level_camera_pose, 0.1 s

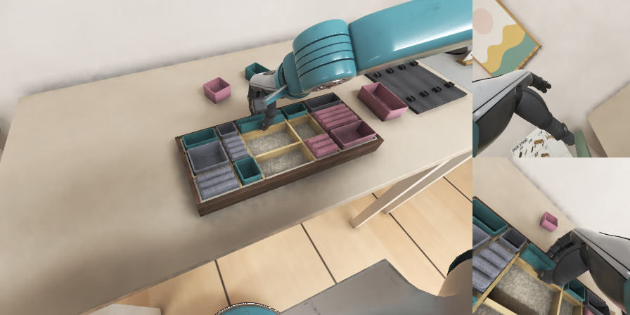R 54 341 360, -3 100 2, -36 -3 93, 28, tips 16 23 124, 21 65 125, 4 66 125. L -403 17 120, -21 82 53, 30 57 -76, 96, tips 15 12 123, 21 -106 124, 4 -106 125. Base. Head -22 54. Camera 393, 0 81 59, 100 0 0
R513585340497600502464497593028t500500500i500500500m500500500 L399504280479582553530557424096t500500500i500500500m500500500 B500500500 E500500

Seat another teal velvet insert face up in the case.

R514586340498600502464498593028t500499500i500501500m500501500
